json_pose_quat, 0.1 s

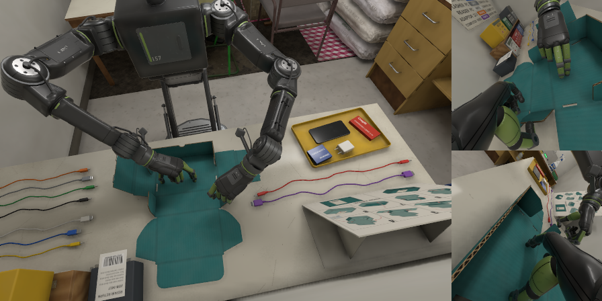R 505 -42 17, 27 1 -96, 8 100 3, 96, tips 16 -9 123, 23 99 126, 7 106 125, -9 40 66, -21 39 59. L 601 118 54, 5 -13 -99, -33 93 -14, 25, tips 17 -20 105, 16 -78 108, 6 -43 75, -10 -40 66, -22 -39 60. Base. Camera 870 106 755, -52 5 -85, 17 98 -5
{"right": {"position": [0.505, -0.042, 0.017], "rotation": [0.138, 0.042, 0.990, 0.010], "gripper": 0.096, "thumb": [0.016, -0.009, 0.123], "index": [0.023, 0.099, 0.126], "middle": [0.007, 0.106, 0.125], "ring": [-0.009, 0.040, 0.066], "little": [-0.021, 0.039, 0.059]}, "left": {"position": [0.601, 0.118, 0.054], "rotation": [0.011, -0.171, 0.983, -0.068], "gripper": 0.025, "thumb": [0.017, -0.020, 0.105], "index": [0.016, -0.078, 0.108], "middle": [0.006, -0.043, 0.075], "ring": [-0.010, -0.040, 0.066], "little": [-0.022, -0.039, 0.060]}, "base": [0.000, 0.000, 0.000]}

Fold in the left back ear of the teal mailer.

{"right": {"position": [0.504, -0.045, 0.004], "rotation": [0.135, 0.038, 0.990, 0.007], "gripper": 0.095, "thumb": [0.017, -0.008, 0.123], "index": [0.025, 0.098, 0.126], "middle": [0.006, 0.106, 0.125]}, "left": {"position": [0.602, 0.143, 0.025], "rotation": [0.011, -0.174, 0.982, -0.070], "gripper": 0.027, "thumb": [0.020, -0.018, 0.106], "little": [-0.021, -0.039, 0.060]}}
